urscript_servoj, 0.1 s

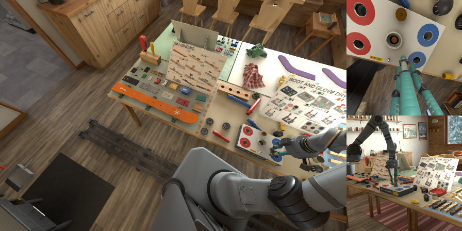R joints 57 -42 34 130 -5 18 -90, 426 -212 99, 1 -1 -100, 94 -33 1, 25. Torso joints 813. Base. Camera -10 205 826, 35 25 -90, 58 -81 0
servoj([1.0012, -0.7269, 0.5957, 2.2677, -0.0836, 0.3068, -1.5789])
rq_move(205)
set_torso([0.813])
set_base([0.000, 0.000, 0.0000])

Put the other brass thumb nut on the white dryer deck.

servoj([0.9965, -0.8148, 0.5672, 2.3636, -0.0368, 0.2389, -1.7030])
rq_move(235)
set_base([0.000, 0.000, -0.0004])
